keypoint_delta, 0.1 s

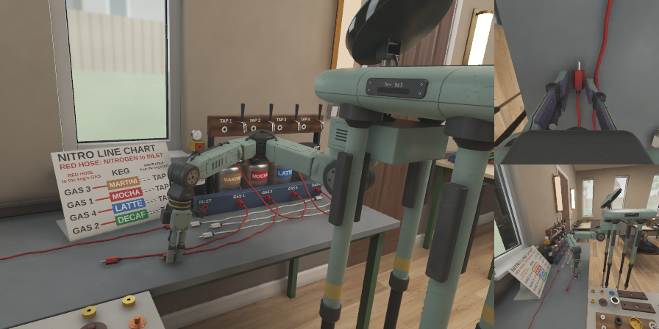R -197 510 860, -12 99 -7, -47 0 88, 29. Base. Camera 1271, 1 25 97, 100 -5 0

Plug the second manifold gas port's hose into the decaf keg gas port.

R500502500487500526514500475 B500500500
